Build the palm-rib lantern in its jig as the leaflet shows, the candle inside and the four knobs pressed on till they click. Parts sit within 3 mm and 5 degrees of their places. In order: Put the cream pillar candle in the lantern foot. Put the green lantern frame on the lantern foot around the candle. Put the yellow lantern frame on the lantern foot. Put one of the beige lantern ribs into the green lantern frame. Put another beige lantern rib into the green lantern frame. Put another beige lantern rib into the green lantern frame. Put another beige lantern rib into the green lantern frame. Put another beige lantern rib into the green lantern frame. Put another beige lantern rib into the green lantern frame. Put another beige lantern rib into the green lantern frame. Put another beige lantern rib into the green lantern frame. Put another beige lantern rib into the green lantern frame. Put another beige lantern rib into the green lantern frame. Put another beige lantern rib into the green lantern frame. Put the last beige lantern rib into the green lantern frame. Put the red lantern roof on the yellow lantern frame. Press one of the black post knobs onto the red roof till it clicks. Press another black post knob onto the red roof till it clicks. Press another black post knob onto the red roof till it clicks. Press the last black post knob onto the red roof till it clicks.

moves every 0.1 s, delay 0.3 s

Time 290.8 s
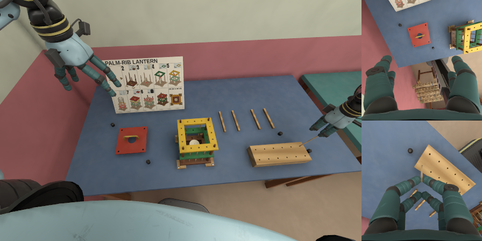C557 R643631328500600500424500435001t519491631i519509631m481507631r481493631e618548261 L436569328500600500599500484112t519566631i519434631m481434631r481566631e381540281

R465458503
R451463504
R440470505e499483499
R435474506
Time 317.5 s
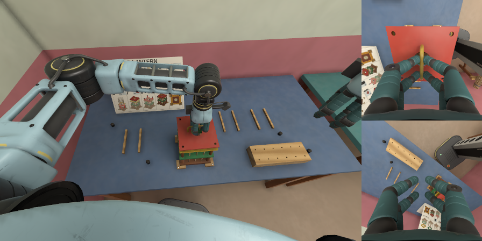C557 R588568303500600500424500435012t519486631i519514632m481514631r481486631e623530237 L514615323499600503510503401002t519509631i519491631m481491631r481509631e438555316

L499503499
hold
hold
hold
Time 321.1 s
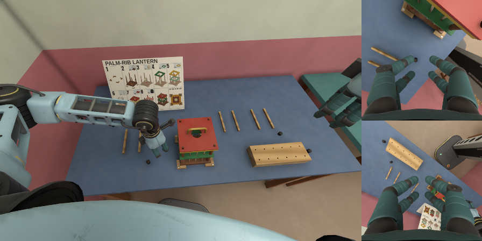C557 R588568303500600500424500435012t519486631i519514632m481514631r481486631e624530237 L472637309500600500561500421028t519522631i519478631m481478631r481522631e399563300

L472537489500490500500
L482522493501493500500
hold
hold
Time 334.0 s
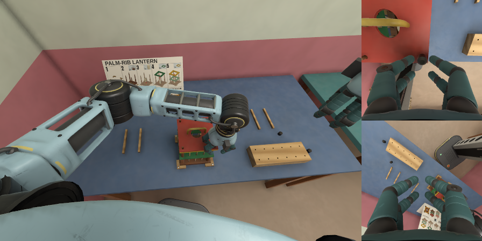C557 R588568303500600500424500435012t519486631i519514632m481514631r481486631e623530237 L531624305500600500600500510027t519522631i519478631m481478631r481522631e454568312

Lt500494500i500506500m500505500r500495500
hold
Lt500494500m500505500
Lt500495500i500506500m500505500r500495500
Lt500499500i500504500m500504500r500495500
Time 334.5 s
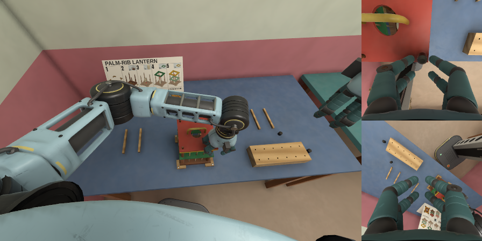C557 R588568303500600500424500435012t519486631i519514632m481514631r481486631e623530237 L531625304500600500600500510026t519521631i519479631m481479631r481521631e455569312

Lt500495498i500507497m500505498r500495498
Lt500491496i500512495m500510496r500490496
Lt500489495i500515493m500512494r500489494
Lr500490496
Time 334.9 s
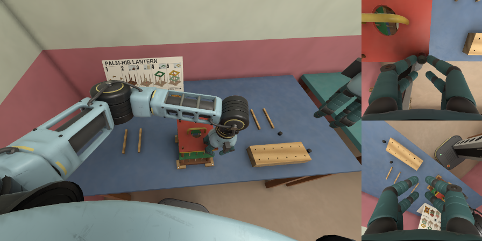C557 R588568303500600500424500435012t519486631i519514632m481514631r481486631e623530237 L531625304500600500600500510016t519516632i519484632m481485631r481515631e455569312

Lt500490496i500516493m500507497
Lm500505498r500495498
hold
hold
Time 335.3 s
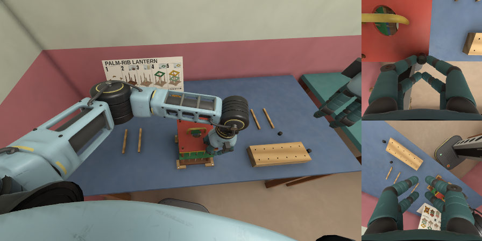C557 R588568303500600500424500435012t519486631i519514632m481514631r481486631e623530237 L531625304500600500600500510013t519514631i519485631m481494627r481507627e455569312

L499499499t500489496i500518492m500507497r500493497
Lt500488495i500519491m500508496r500492496
L499500499
L499503500
L499507500
L499510499
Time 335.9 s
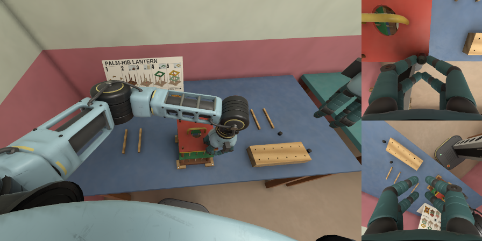C557 R588568303500600500424500435012t519486631i519514632m481514631r481486631e623530237 L531625304500600500600500510013t519514630i519485631m481494627r481506627e455569312

L499509499i500519491m500508496
L498507499t500488495i500521490m500509495r500491495
L498501499t500487495m500511495r500490495
L498497500t500485494i500523490m500512494r500488494
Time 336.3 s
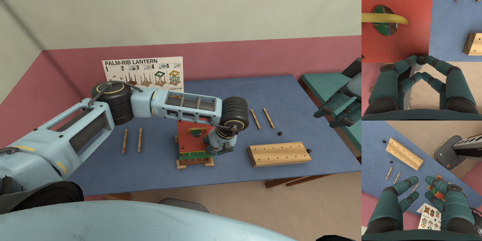C557 R588568303500600500424500435012t519486631i519514632m481514631r481486631e623530237 L531626305500600500600500510012t519514630i519485630m481494627r481506627e455569312

L499494500i500524489m500513493r500487493
L499493499
L498494499500500500500r500488493
Li500523489m500511494r500489494
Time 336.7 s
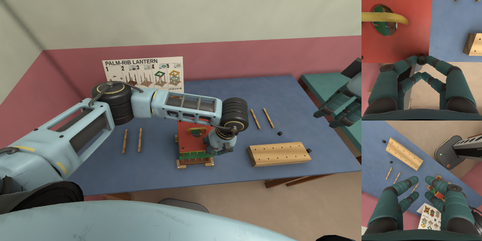C557 R588568303500600500424500435012t519486631i519514632m481514631r481486631e623530237 L531626305500600501600500510012t519514630i519486630m481495627r481506627e455569312

L499496498
Lt500487494i500521490m500510495r500490495
Lm500509495r500491495
Lt500488495i500521491r500491496
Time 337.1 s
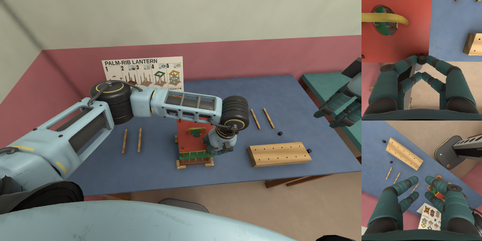C557 R588568303500600500424500435012t519486631i519514632m481514631r481486631e623530237 L531625304500600500600500510012t519514630i519485630m481495627r481506627e455569311

L499498499i500520491m500508496r500492496
L499500499
L499501499t500494498i500511496m500504498r500496498
Lt500500499i500500499m500500499r500499500
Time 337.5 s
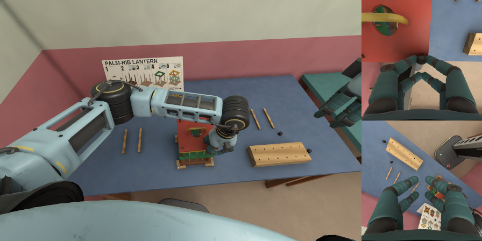C557 R588568303500600500424500435012t519486631i519514632m481514631r481486631e623530237 L531625304500600500600500510013t519514630i519485631m481495627r481506627e455569311

Lt500502500i500498500m500498500r500502500
Lt500504500i500496500m500496500r500504500
Lt500505500i500493500m500491501r500509501
Lt500506500i500495500m500489502r500511502
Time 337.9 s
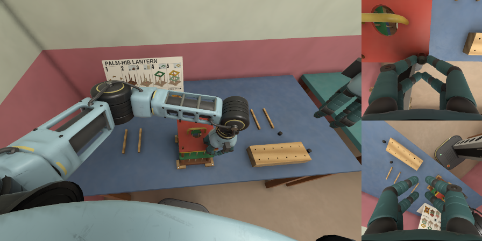C557 R588568303500600500424500435012t519486631i519514632m481514631r481486631e623530237 L531625304500600500600500510015t519516631i519484631m481493627r481507627e455569312

Lt500504500m500490503r500510503
Lt500501500m500492502r500508502
Lm500495502r500505502
hold
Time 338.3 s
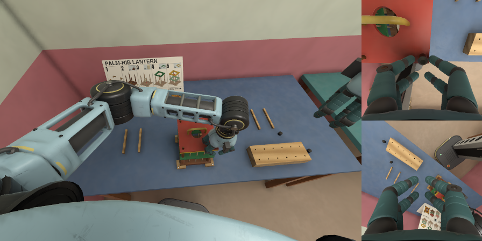C557 R588568303500600500424500435012t519486631i519514632m481514631r481486631e623530237 L531625305500600500600500510027t519522631i519479631m481485628r481515629e455569312

Lm500498501r500502501
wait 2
L499492499
L499484499
L499472499
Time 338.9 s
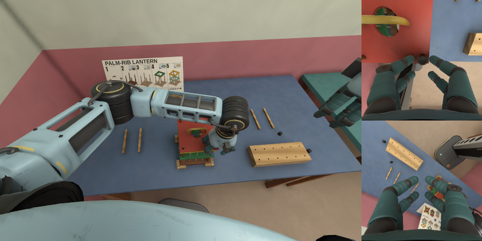C557 R588568303500600500424500435012t519486631i519514632m481514631r481486631e623530237 L531625305500600500600500510027t519522631i519478631m481478631r481522631e455569312

L499464499
L499464499
L499470499
L499481499
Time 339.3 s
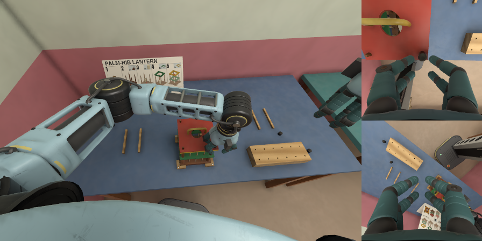C557 R588568303500600500424500435012t519486631i519514632m481514631r481486631e623530237 L531620304500600500600500510027t519522631i519478631m481478631r481522631e455567312

hold
hold
L498499499
hold
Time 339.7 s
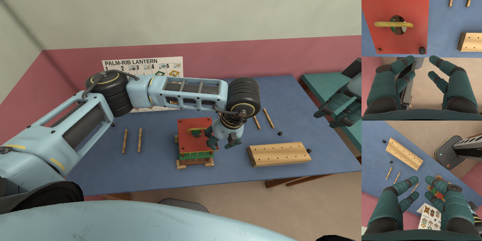C557 R588568303500600500424500435012t519486631i519514632m481514631r481486631e623530237 L531610305500600500600500510027t519522631i519478631m481478631r481522631e455563313

hold
B503500500
B511499500
B524497499
B536495499
B544494499
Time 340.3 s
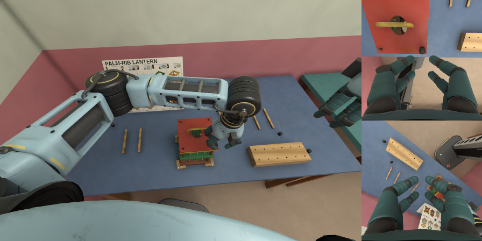C556 R588568303500600500424500435012t519486631i519514632m481514631r481486631e623530237 L531610305500600500600500510027t519522631i519478631m481478631r481522631e455562314

B548494499
B549494498
B545495498
B538495499
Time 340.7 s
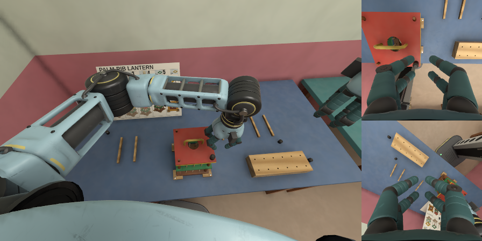C557 R588568303500600500424500435012t519486631i519514632m481514631r481486631e623530235 L531610305500600500600500510027t519522631i519478631m481478631r481522631e455562311

B527497500
B515498500
hold
hold
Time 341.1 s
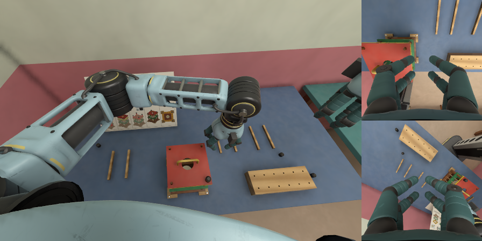C557 R588568302500600500424500435012t519486631i519514632m481514631r481486631e623530234 L531610304500600500600500510027t519522631i519478631m481478631r481522631e455562311

hold
hold
hold
hold
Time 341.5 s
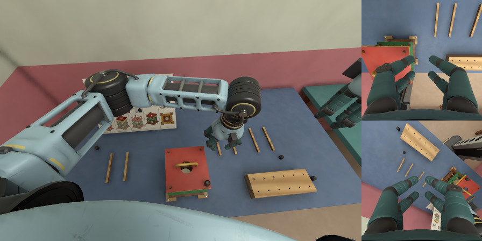C557 R588568302500600500424500435012t519486631i519514632m481514631r481486631e623530237 L531610304500600500600500510027t519522631i519478631m481478631r481522631e455562314

hold
hold
hold
hold
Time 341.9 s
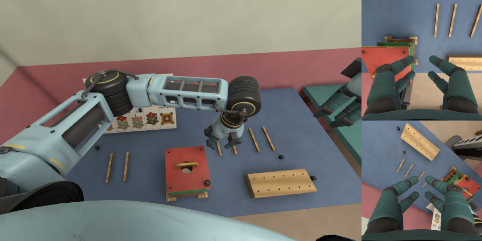C557 R588568303500600500424500435012t519486631i519514632m481514631r481486631e623530237 L531610304500600500600500510027t519522631i519478631m481478631r481522631e455562313

hold
L498499500
L492496500500499500500
L484493501
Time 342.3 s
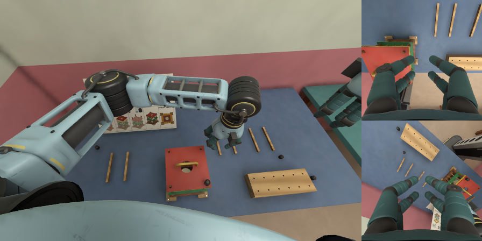C557 R588568303500600500424500435012t519486631i519514632m481514631r481486631e623530237 L531610305500600500600500510027t519522631i519478631m481478631r481522631e455562314

L469493502500497500500
L455496504500495500500
L442504506500494500500
L434511508500493500500
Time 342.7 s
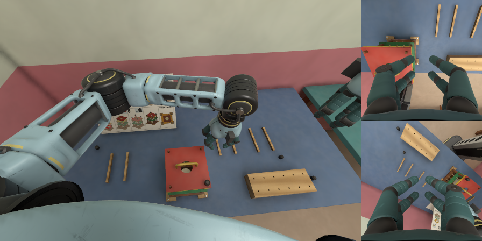C557 R588568303500600500424500435012t519486631i519514632m481514631r481486631e623530237 L528609305500600500599500511027t519522631i519478631m481478631r481522631e453562314

L430515508500492501500
L428517508499492501500
L428517508499492501500
L428518508499493501500
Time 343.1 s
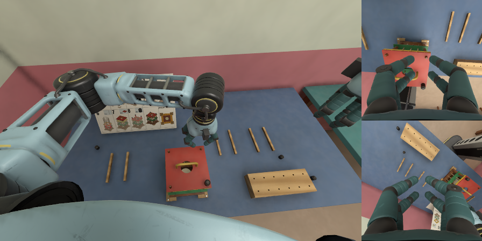C557 R588568303500600500424500435012t519486631i519514632m481514631r481486631e623530237 L511610307501600501598499517027t519522631i519478631m481478631r481522631e437563315

L428520508500492501500
L429522507500492501500
L430525507500492501500
L431527507499493501500
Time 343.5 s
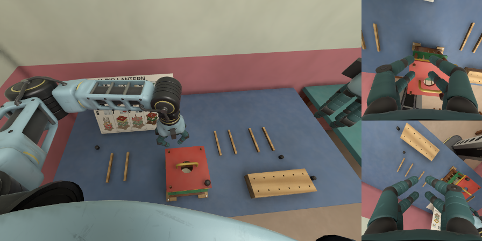C557 R588568303500600500424500435012t519486631i519514632m481514631r481486631e624530237 L488616310501600500597499526027t519522631i519478631m481478631r481522631e414564309

L433530507500493501500
L434531507500493501500
L434532508500493501500
L434532508500493501500
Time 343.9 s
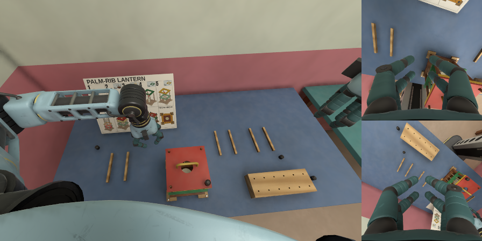C557 R588568303500600500424500435012t519486631i519514632m481514631r481486631e624530237 L465624312501600500594499534027t519522631i519478631m481478631r481522631e393562295

L434532508500493500500
L434532507500493500500
L434531507501493500500
L434531507501493501500
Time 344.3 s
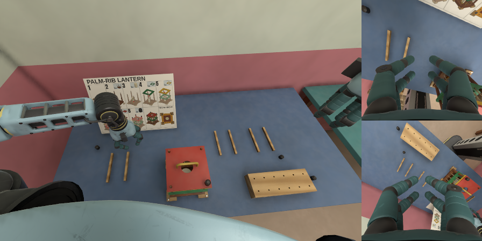C557 R588568303500600500424500435012t519486631i519514632m481514631r481486631e624530237 L444635315500600500591500542027t519522631i519478631m481478631r481522631e381559280

L434531507501493501500
L434532507500493501500
L435532507500493500500
L436531507501493501500
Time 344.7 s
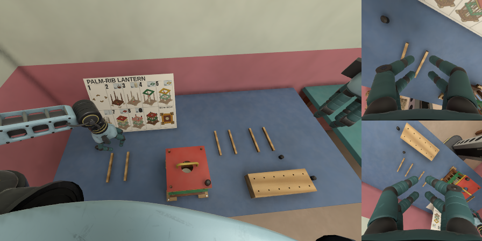C557 R588568303500600500424500435012t519486631i519514632m481514631r481486631e624530237 L422646318501600500587500549027t519522631i519478631m481478631r481522631e377554269

L445526506501494501500
L457520504501495501500
L474512502
hold
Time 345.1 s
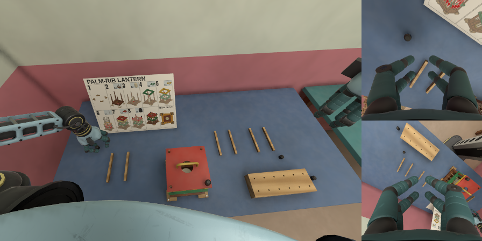C557 R588568303500600500424500435012t519486631i519514632m481514631r481486631e624530237 L401656320501600499583500556027t519522631i519478631m481478631r481522631e376553266

L496501500
hold
hold
hold
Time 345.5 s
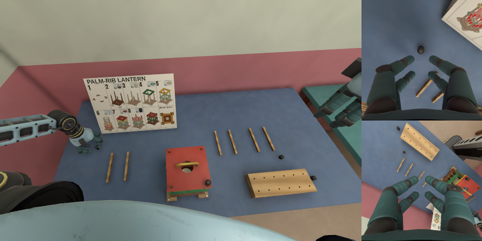C557 R588568303500600500424500435012t519486631i519514632m481514631r481486631e624530237 L392661321500600500581500558027t519522631i519478631m481478631r481522631e376554267

hold
L501499499
L502499499
L503499499
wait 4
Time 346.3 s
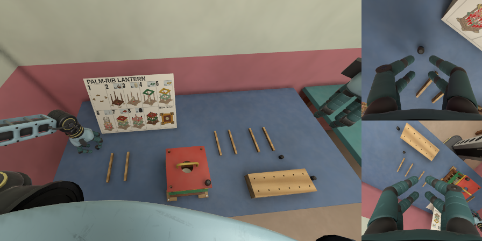C557 R588568303500600500424500435012t519486631i519514632m481514631r481486631e624530237 L392661321500600500581500558027t519522631i519478631m481478631r481522631e376554267

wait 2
L498512499
L496523499
L496531499
L497529499
L499522499
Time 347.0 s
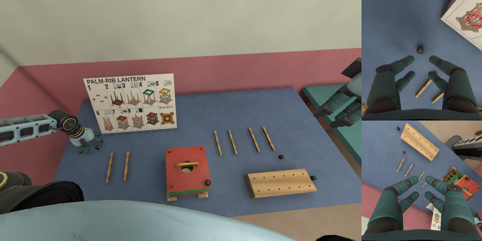C557 R588568303500600500424500435012t519486631i519514632m481514631r481486631e624530237 L393661321500600500581500558027t519522631i519478631m481478631r481522631e376555267

L500514498
L500507499
hold
hold
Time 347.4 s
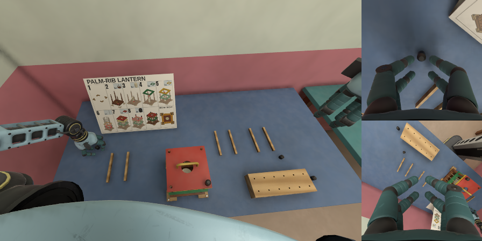C557 R588568303500600500424500435012t519486631i519514632m481514631r481486631e624530237 L392671321500600499581500558027t519522631i519478631m481478631r481522631e378560271

hold
Lt500496500i500504500m500505500r500495500
hold
Lt500496500i500504500r500495500
Lt500496500i500504500m500505500r500495500
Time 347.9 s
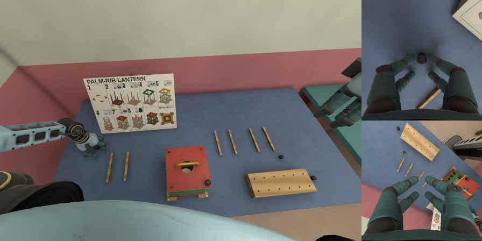C557 R588568303500600500424500435012t519486631i519514632m481514631r481486631e624530237 L391673321500600500581500558027t519522631i519478631m481478631r481522631e378561271

Lt500496500i500504500m500505500r500495500
Lt500496500i500504500m500504500
Lt500500499i500502499m500502499r500498499
Lt500498499i500504498m500503498r500497498
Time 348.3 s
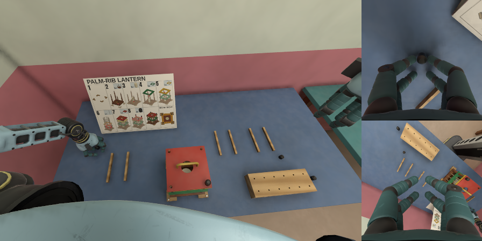C557 R588568303500600500424500435012t519486631i519514632m481514631r481486631e624530237 L391673321500600500581500558019t519517631i519482631m481483631r481517631e378561271

hold
Lt500496499i500505499m500504499r500496499
hold
Lm500502500
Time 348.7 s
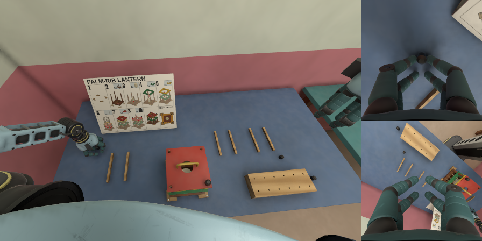C557 R588568303500600500424500435012t519486631i519514632m481514631r481486631e624530237 L391673321500600500581500558016t519516631i519484631m481487630r481513630e378561271

hold
hold
L506492498500498500500
L514483497500497500500
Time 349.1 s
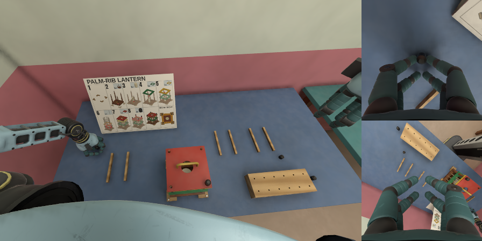C557 R588568303500600500424500435012t519486631i519514632m481514631r481486631e624530237 L391673321500600500581500558015t519515630i519484631m481491629r481509629e378561271

L526472496500494500500
L539465495500491500500
L549462494500489500500
L557463493500487500500
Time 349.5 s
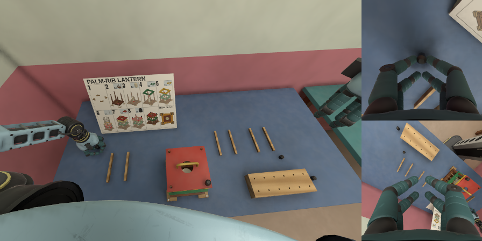C557 R588568303500600500424500435012t519486631i519514632m481514631r481486631e624530237 L394670321500600500580500560015t519515630i519484631m481491629r481509629e378560271

L561465492500487500500
L563466492500486500500
L563466492500486499500e506503515
L563466492499486499500
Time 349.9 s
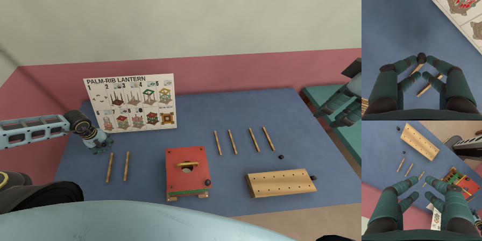C557 R588568303500600500424500435012t519486631i519514632m481514631r481486631e624530237 L409658319500600500572500569015t519515630i519484631m481491629r481509629e376556269

L563466492499486499500
L563466491499486500500
L563466491500486500500
L563466492500486500500
